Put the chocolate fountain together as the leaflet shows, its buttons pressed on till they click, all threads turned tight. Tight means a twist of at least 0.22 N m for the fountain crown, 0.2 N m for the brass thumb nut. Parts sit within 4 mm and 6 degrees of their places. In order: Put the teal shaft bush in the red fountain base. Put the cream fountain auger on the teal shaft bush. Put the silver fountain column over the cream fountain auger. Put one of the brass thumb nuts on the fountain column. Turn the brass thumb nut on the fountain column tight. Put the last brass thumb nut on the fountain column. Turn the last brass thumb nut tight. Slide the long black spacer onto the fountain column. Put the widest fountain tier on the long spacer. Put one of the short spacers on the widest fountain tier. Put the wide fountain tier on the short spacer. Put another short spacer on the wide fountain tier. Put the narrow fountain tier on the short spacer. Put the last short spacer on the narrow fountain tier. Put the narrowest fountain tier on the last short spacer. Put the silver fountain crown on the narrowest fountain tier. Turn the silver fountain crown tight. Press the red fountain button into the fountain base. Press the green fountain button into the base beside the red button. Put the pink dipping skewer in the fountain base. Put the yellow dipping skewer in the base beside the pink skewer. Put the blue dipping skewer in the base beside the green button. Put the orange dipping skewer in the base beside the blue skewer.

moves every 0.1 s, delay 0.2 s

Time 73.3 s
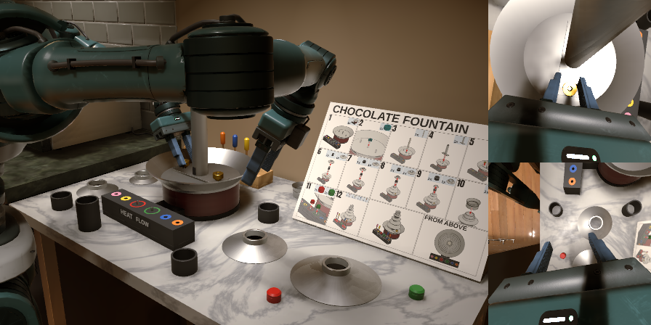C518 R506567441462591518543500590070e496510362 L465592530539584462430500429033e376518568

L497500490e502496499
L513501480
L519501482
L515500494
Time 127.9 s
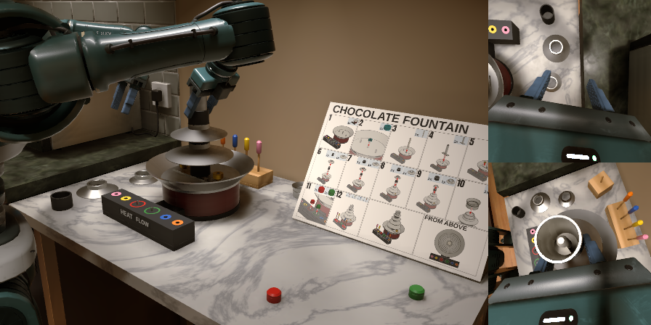C518 R472557522458581541570500572050e500505424 L414566569466591475443500582070e359511569

R501502500500500500528 L497508494500505501500
L494517486500510501500
L491524480499513501500
R501497499 L490528477499514501500
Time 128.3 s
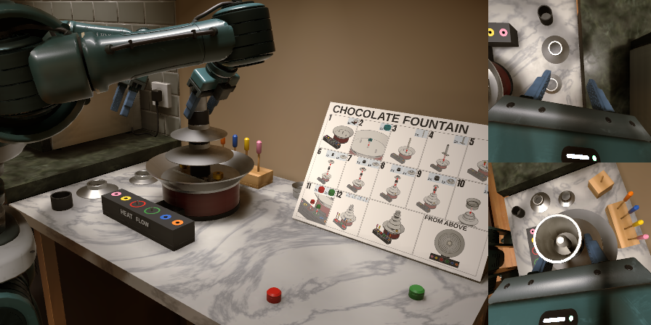C518 R473558522458581541570500572063e500506424 L413570566463590478449500586070e358512569

R504487496 L489530476499515501500
R508477490499501500500 L489530476500516501500
R513477480499504499500 L489529476500516501500
R516484470498507498500 L490529476499515501500e508508500
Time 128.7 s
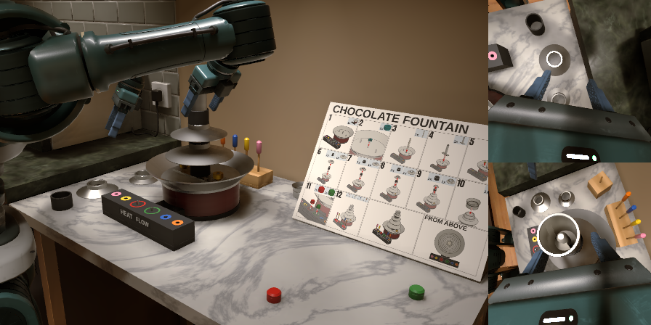C518 R475552520459581541570500571078e501503422 L408583555457589487470500595070e358517570

R517495462498511498500 L491528477499515501500e511506500
R517506457497514498500 L491525479500514501500e510507500
R517513455496516498500 L493520484500510501500
R516515455496516498500e499494454 L495513489500507501500
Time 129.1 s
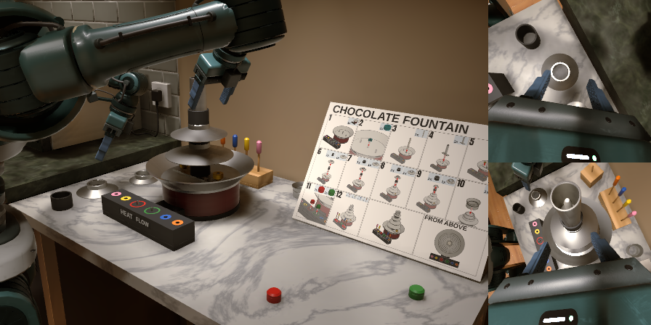C518 R482550504468584544581500559078e503498404 L404595545454589497493500600070e362520570

R515517455496515498500e496495456 L498507495
R516518455496515498500e494498458
R516517456496516498500 L500500500
R515517456496516499500
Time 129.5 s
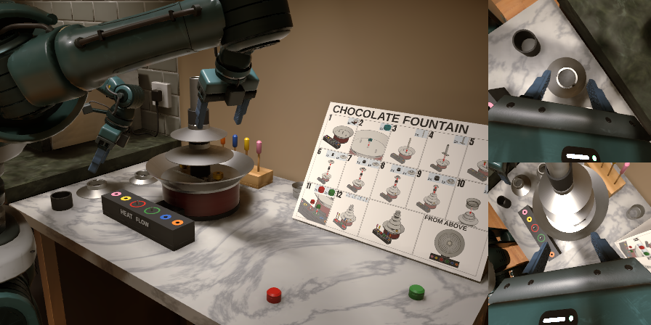C518 R488556486480587546591500541078e502496389 L402599542453588500499500600070e364522570

R514517457496515499500
R513515461496513499500
R510511470496510499500
R507508479497508500500
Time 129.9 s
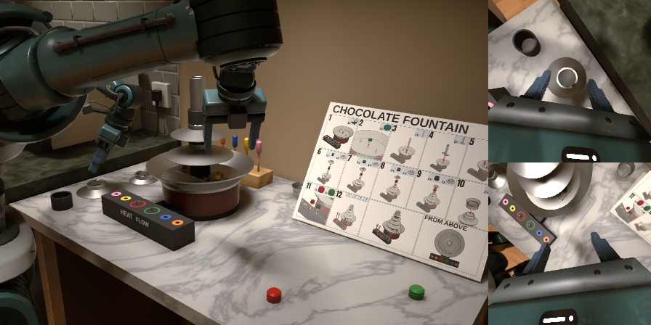C518 R495564465493590544599500516078e497500367 L402599542453588499499500600070e364522570

R504504489
hold
hold
hold
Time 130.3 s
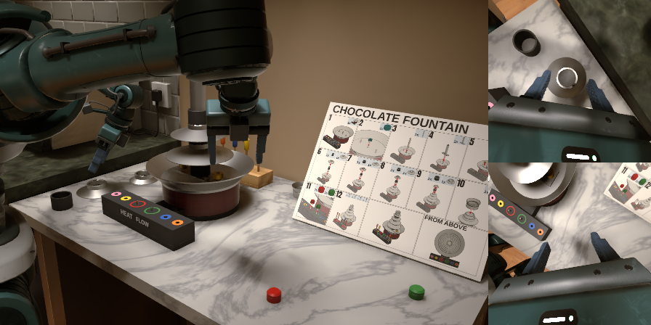C518 R497566459496591542600500509078e495502362 L402599542453588499499500600070e364522570

L498509499500500500491
L497517499
L496521499
L495521500500500499500
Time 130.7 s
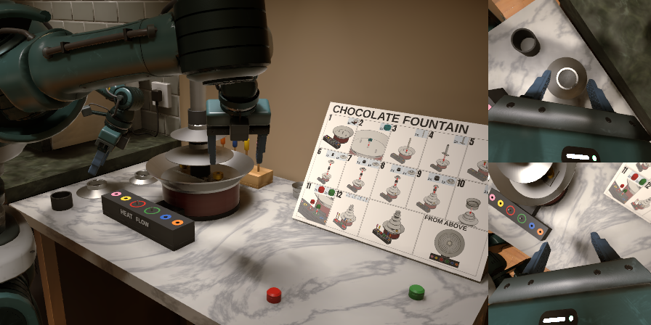C518 R497566459496591542600500509078e495502362 L402603542453588499499500600061e364523569

L496518500
L496514500
L498508499
hold
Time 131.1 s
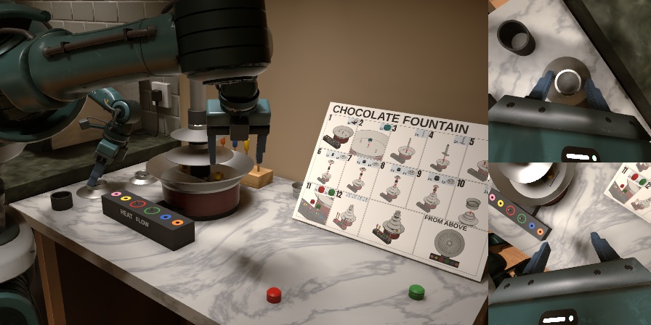C518 R497566459496591542600500509078e495502362 L400611542453589499499500600061e364527569

hold
L500500500500500500460
L500500500500500500460
L500500500500500500460
L500500500500500500490
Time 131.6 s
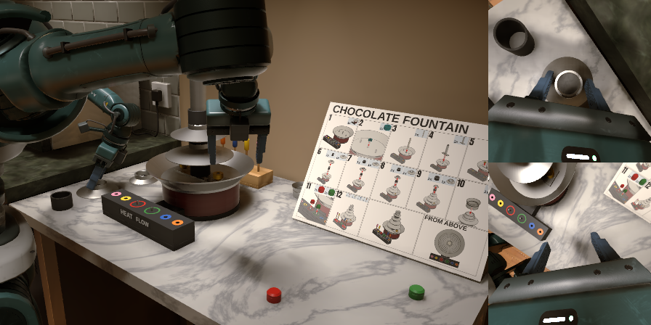C518 R497566459496591542600500509078e495502362 L399611542454589499499500600056e364527569

L501497500500500500490
L502485499500499500490
L505470497500497499500
L512459493500492498500
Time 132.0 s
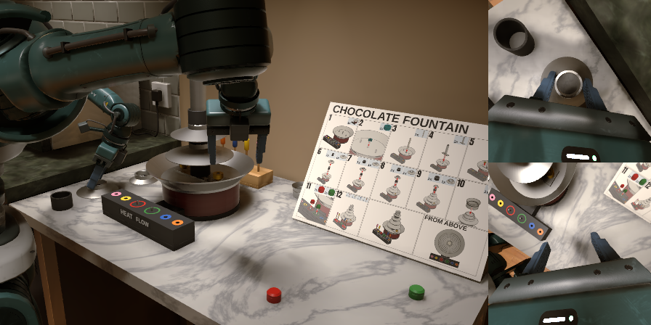C518 R497566459496591542600500509078e495502362 L400610542453588499499500600052e364526569

L518453489500487498500
L521451487500486498500e505481501
L522451487500486498500e507481501
L522452488500485498500e509482499
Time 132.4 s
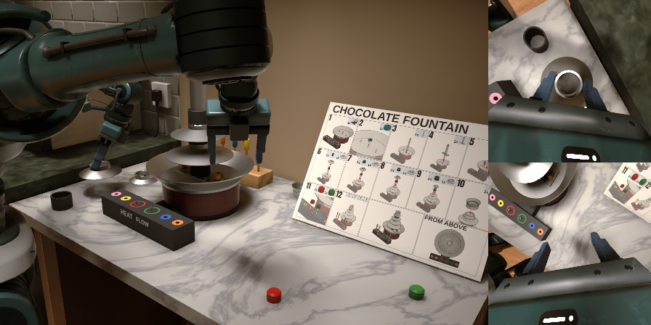C518 R497566459496591542600500509078e495502362 L406591538457590493484500599052e363519570

L523452489501484498500e510482499
R500500500 L524452489501484499500e510482499
L525452489500483499500e512481498
L526454490500482500500e514481497
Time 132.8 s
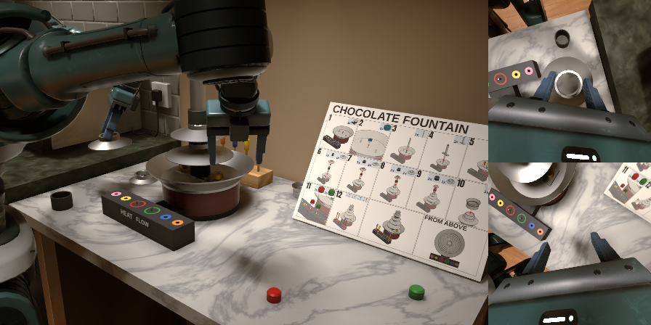C518 R497566459496591542600500509078e495502362 L416570533462591485462500592052e367510569

L528454491500482500500e518480495
L530455490499483501500e520480494
L531456489499483501500e522480492
L533457489499483501500e524480490
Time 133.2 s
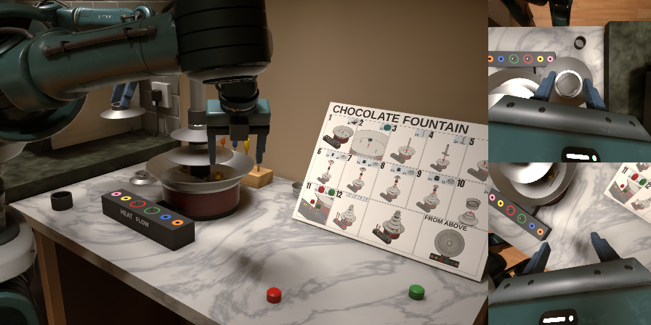C518 R497566459496591542600500509078e495502362 L427549528468591475438500579052e375502567

L535459490498483501500e524482489
L539465490498482501500e528484487
L544472490498482501500e531485484
L550481490498482501500
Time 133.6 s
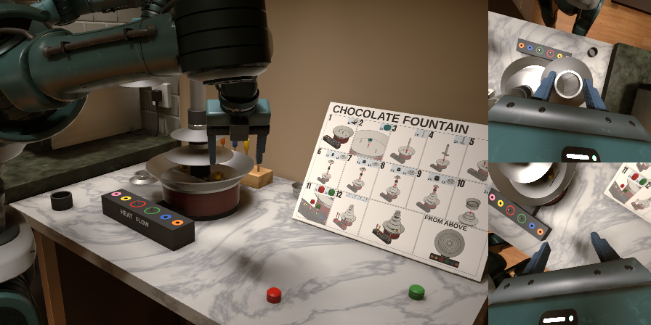C518 R497566459496591542600500509078e495502362 L442530523474590465420500560052e387493562

L552490491499482501500
L550500493499483500500
L543508495499486499500
L527515498500492499500
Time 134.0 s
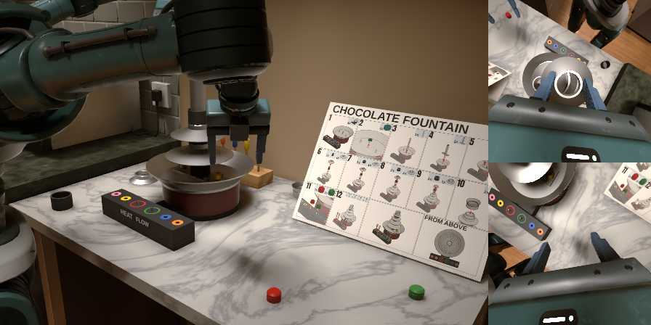C518 R497566459496591542600500509078e495502362 L461523519482589458408499538052e399490555

L511519500500496500500
L502513501
L500505501
hold
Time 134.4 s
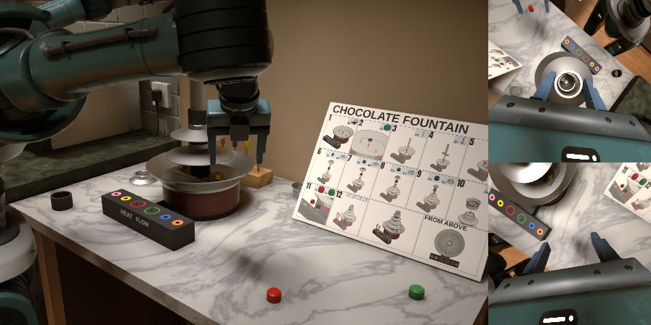C518 R497566459496591542600500509078e495502362 L474529517488588455403500524052e407494551

hold
L500503499501500500508
L500506499
L499507499
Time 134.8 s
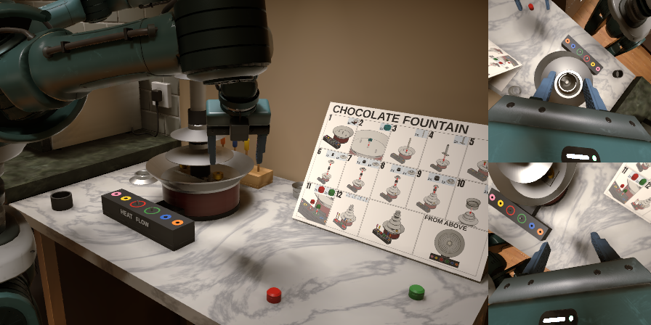C518 R497566459496591542600500509078e495502362 L474529517489588455403500524052e407494551

L499507500
L500509500
L500514500e499503502
L500523500e497507504
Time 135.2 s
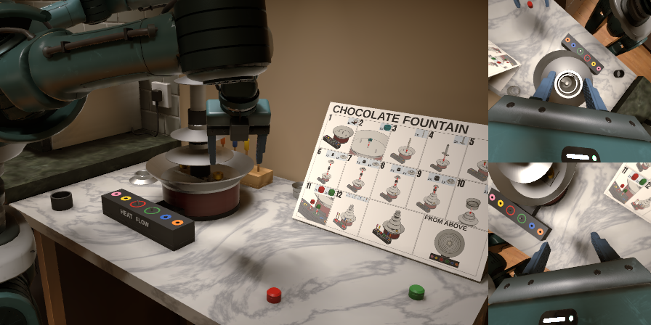C518 R497566459496591542600500509078e495502362 L474532517489589455403500524053e406495552

L500529500e499510504
L500530500e499513504
L500526500
L500521500
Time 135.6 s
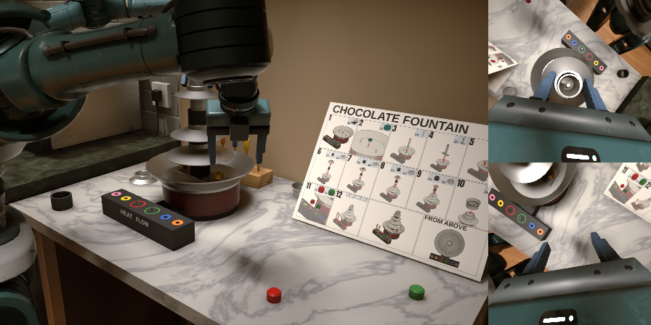C518 R497566459496591542600500509078e495502362 L474542517488589455403500524053e406498553

L500515501
L500508500
hold
hold
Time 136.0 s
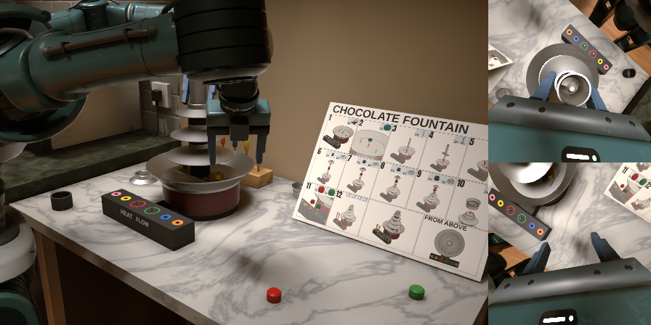C518 R497566459496591542600500509078e495502362 L474551517489589455403500524053e406503554

L500502500501500500515
hold
L500501500
hold
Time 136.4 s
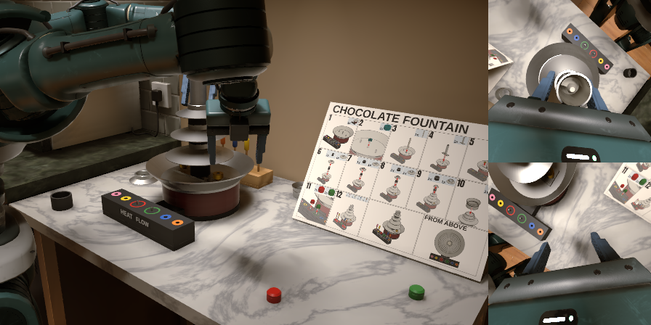C518 R497566459496591542600500509078e495502362 L474552517489589456403500524060e406503554

hold
L500499500
L501492502
L502478507
L500469501500501500500
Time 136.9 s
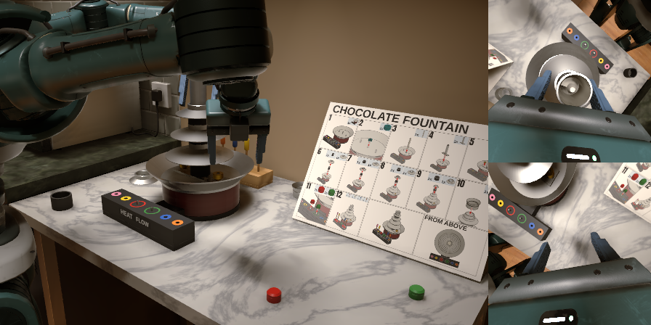C518 R497566459496591542600500509078e495502362 L474551518489589456403500524068e406502554

L495467485501502500500
L487472471501504499500
L476482464501508499500e491484501
L465498468500512500500e486491506
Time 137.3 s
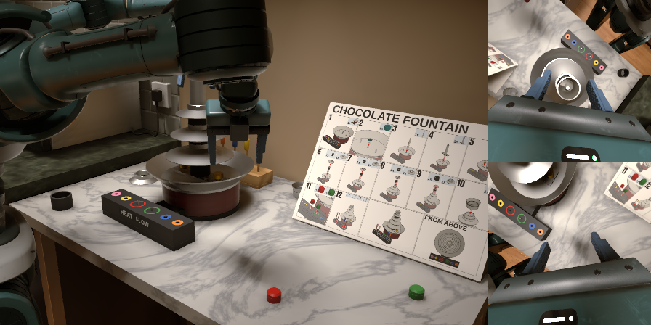C518 R497566459496591542600500509078e495502362 L473538514488590457404500526068e406498553

L457513479500514500500
L454524490499516501500
L455531497498516501500
L457534501498516501500
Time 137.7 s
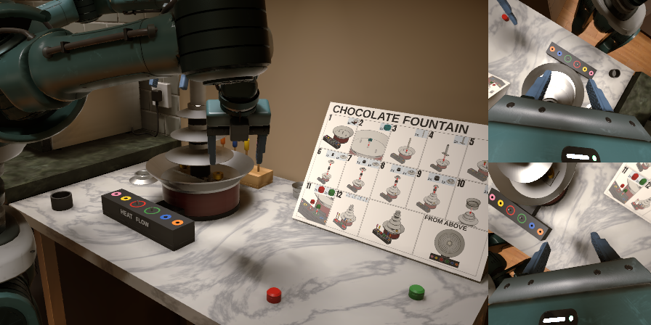C518 R497566459496591542600500509078e495502362 L454541502480590461412500547068e398496558

L457535504498516502500
L457535505499515502500e479517512
L457534505499515501500e479515510
L458534506499516501500e479515509
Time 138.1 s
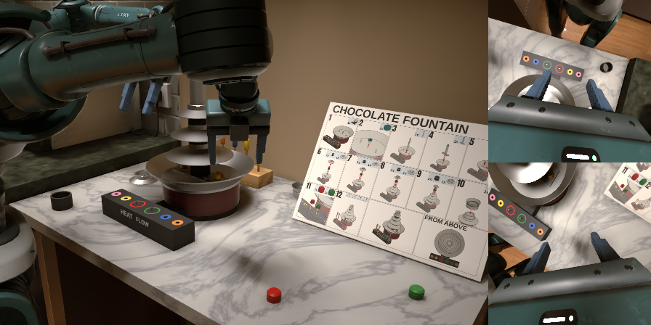C518 R497566459496591542600500509078e495502362 L435557504469588465425500566068e388504564

L457535507499516502500e479516508
L458534508499515502500e480516506
Re500496501 L459534509499515501500e477516505
L460535511500515501500e478517505
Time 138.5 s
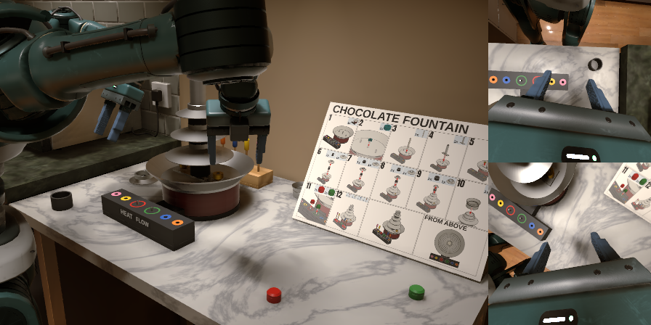C518 R497566459496591542600500509078e495502362 L416572507460587472443500582068e379511568

L461536512500514501500e479516504
L464537511500513501500e479514503
L466536511500512500500
L471532510500510500500
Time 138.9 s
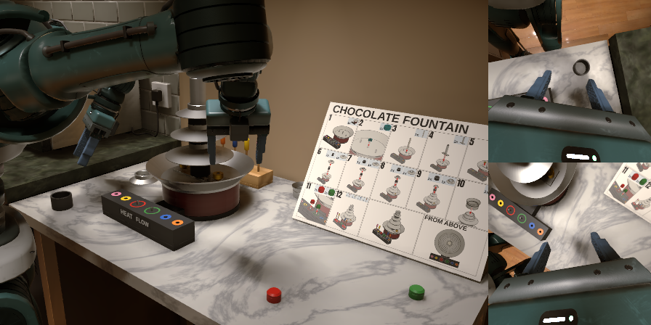C518 R497566459496591542600500509078e495501362 L399588512454587481462501593068e369518569

L479524509501507500500
L488514505501504500500
L496505502
hold
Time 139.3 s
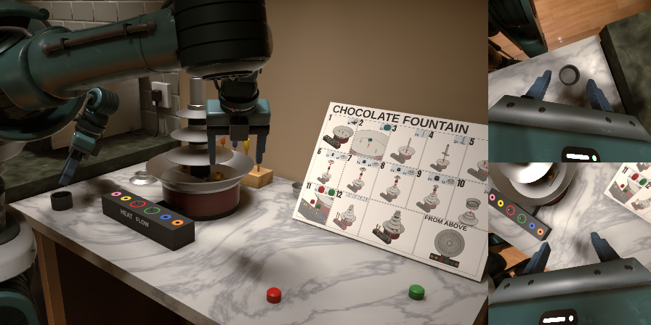C518 R497566459496591542600500509078e495501362 L389599516452587486473500596068e363523569

hold
hold
L498508499500500500492
L496517498
L495521498
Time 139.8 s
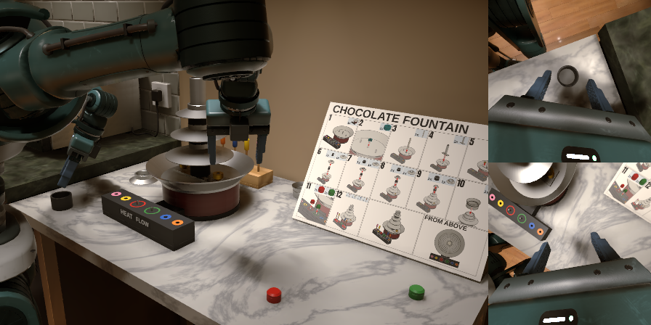C518 R497566459496591542600500509078e495501362 L389600516452587487473500596067e363523569

L495521498500499500500
L495518499
L496514499
L498508500
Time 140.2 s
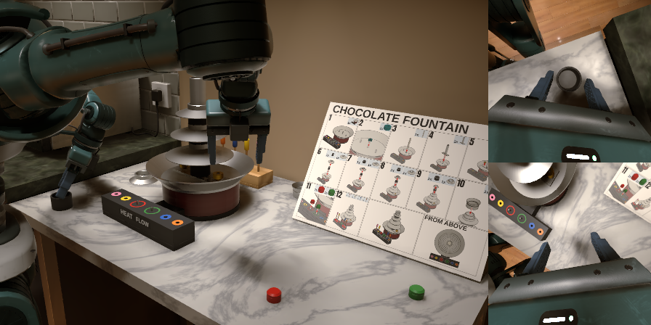C518 R497566459496591542600500509078e495501362 L387609515452587486472500596060e364528569

hold
hold
L500500499500500500460
L500500500500500500460
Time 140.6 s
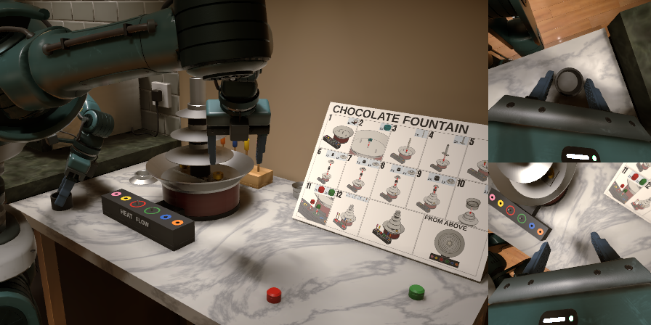C518 R497566459496591542600500509078e495501362 L386611515452587486472500596060e364529569

L500500500500500500460
L500500500500500500490
L501497500500500500490
L503485500500499500490
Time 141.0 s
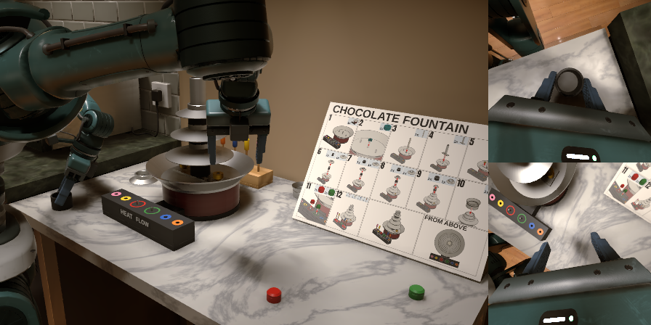C518 R497566459496591542600500509078e495501362 L386611515452587486472500596049e364529569

L507472500500498500500
L517463499500494500500e503480502
L527458499500491499500e506479502
L532456499500490499500e508481501
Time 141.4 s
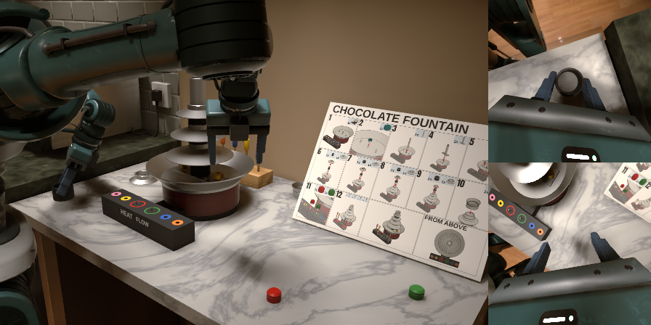C518 R497566459496591542600500509078e495501362 L390601515453587484468500595049e364523569

L532456499500489500500e511482501
L532457500500489500500e512482499
L533458500500489500500e513481499
L534458500500489500500
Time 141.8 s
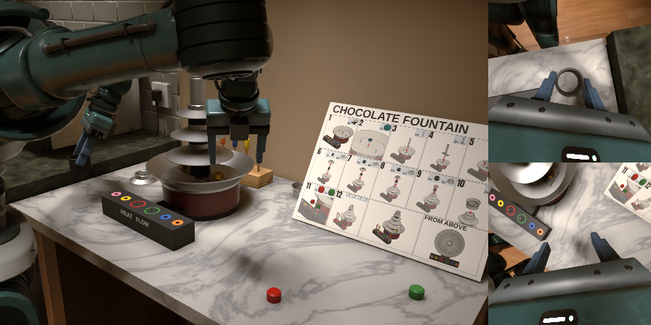C518 R497566459496591542600500509078e495501362 L404581514457587477453500588049e368515569

L534459501500488500500
L534459501500488500500
L535460502499488500500
L536461503499488501500e519481493
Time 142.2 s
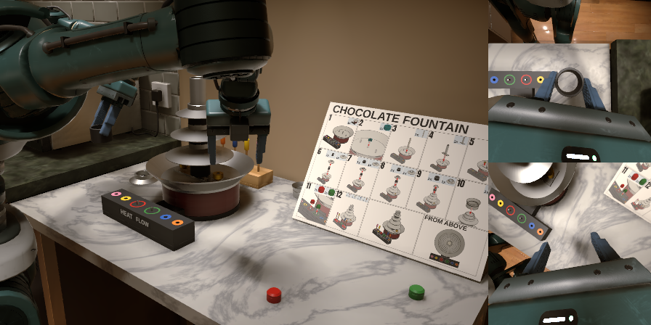C518 R497566459496591542600500509078e495500362 L419563514462588470438500579049e374507568

L536461503500488501500
L537461503500487500500
L537462503499486500500
L538463503499486500500
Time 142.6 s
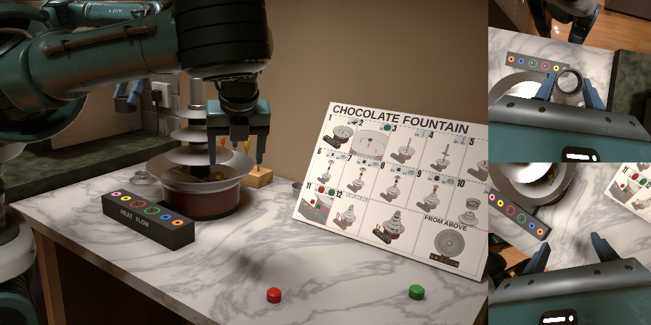C518 R497566459496591542600500509078e495501362 L433547515467587464426500567049e381501566

L540464504500486500500
L543468504500486500500e526483484
L546473504500485500500e527486482
L548482504500483500500e529491481
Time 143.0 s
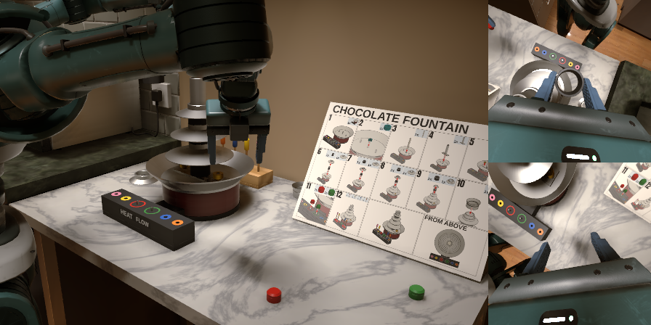C518 R497566459496591542600500509078e495501362 L450531517475586456413500550049e391495561

L547492504500484500500e528497481
L536504503501489499500e522501486
L522512502501493499500
L509510501
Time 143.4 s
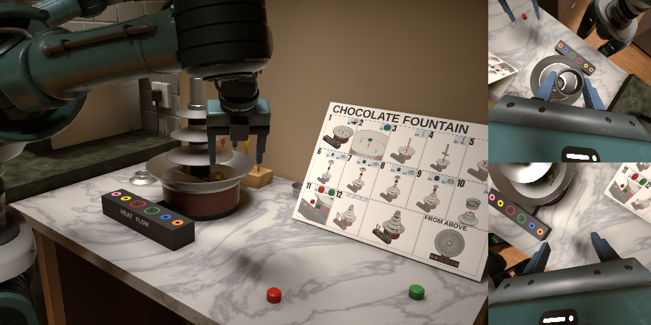C518 R497566459496591542600500509078e495501362 L471524518485586452404500529049e404490552

L502504501500499500500
hold
hold
hold
hold
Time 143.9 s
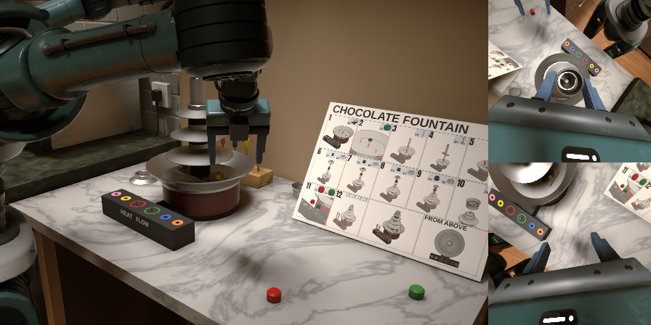C518 R497566459496591542600500509078e495501362 L474527518488587452403500524049e407492550

L500503500500500500508
L500506499
L500507500
L500507500
L500511500
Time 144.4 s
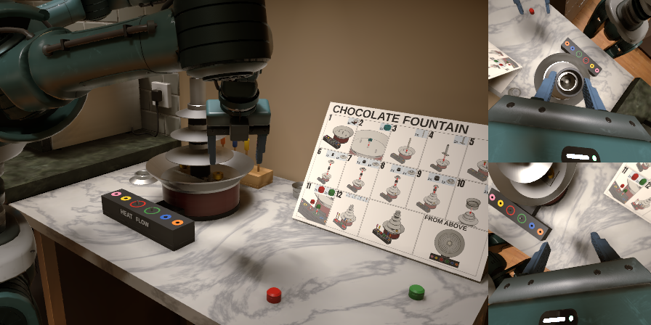C518 R497566459496591542600500509078e495501362 L474529518488587452403500524050e407493551

L500518500
L500526500
L500531500
L500527500
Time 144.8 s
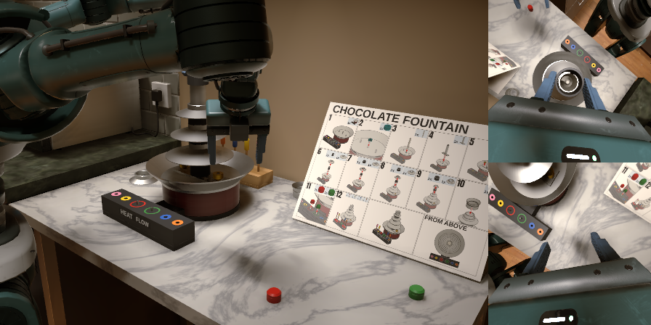C518 R497566459496591542600500509078e495501362 L474537518488587452403500525050e406497552

L500520500
L500510500
L500503500
hold
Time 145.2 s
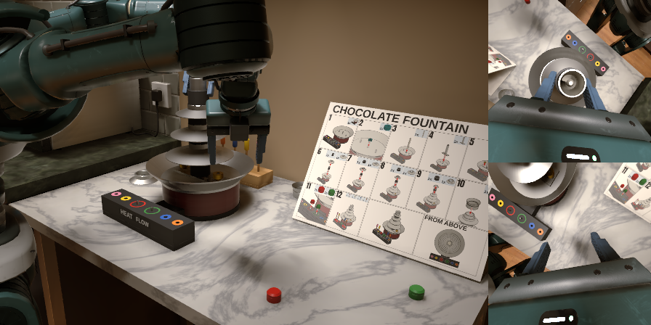C518 R497566459496591542600500509078e495501362 L474545518488586451403500525050e406501554

hold
L500502500501500500520
hold
hold
hold
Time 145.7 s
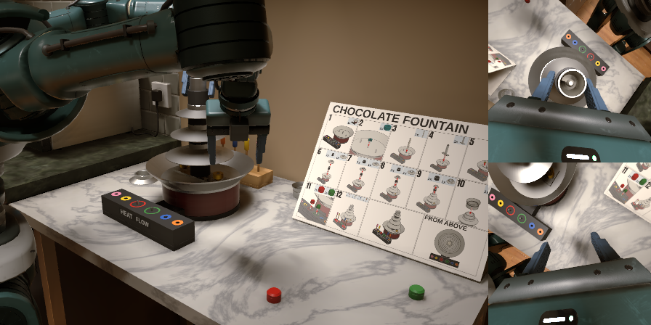C518 R497566459496591542600500509078e495501362 L474546518488587452403500525064e406501554

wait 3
L500499501
L501492503
L502480507e501489496
L500471514e499486496
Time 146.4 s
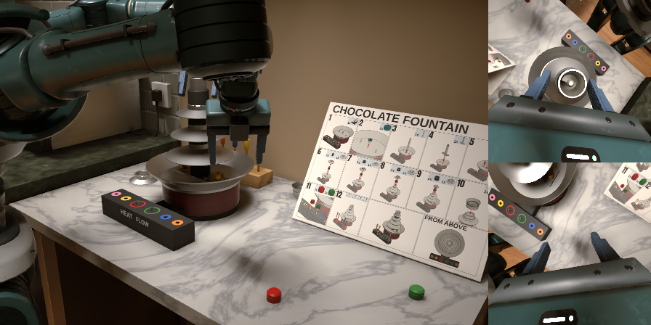C518 R497566459496591542600500509078e495501362 L474545518488587452403500524070e406500554

L496468522500499500500e495485498
L488476530502498499500e487488505
L477493536505499499500
L469510535506500499500
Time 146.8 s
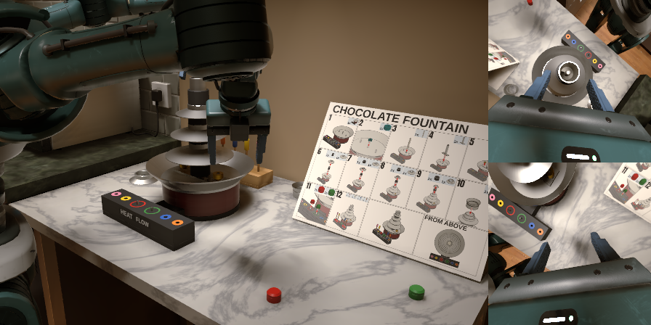C518 R497566459496591542600500509078e495501362 L474533526489587452403500523070e404494554

L467522530507501499500
L467530526507502499500
L468535523507502499500
L469536521507502498500
